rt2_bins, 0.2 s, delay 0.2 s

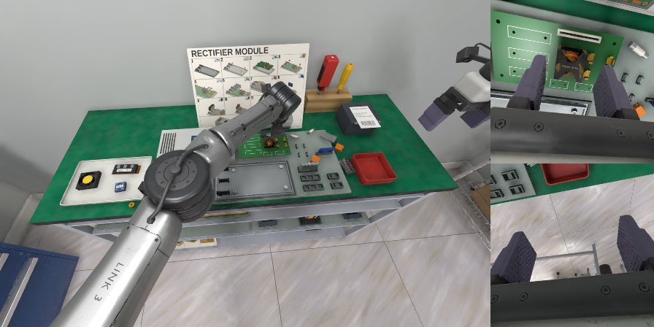R 506 -495 282, 0 0 -100, 0 -100 0, 94. L 681 -135 102, 33 0 -94, 1 -100 0, 55. Camera 230 -6 587, 55 -5 -84, -9 -100 0

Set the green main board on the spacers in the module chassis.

0 128 128 128 128 128 128 0 128 129 114 128 128 126 105
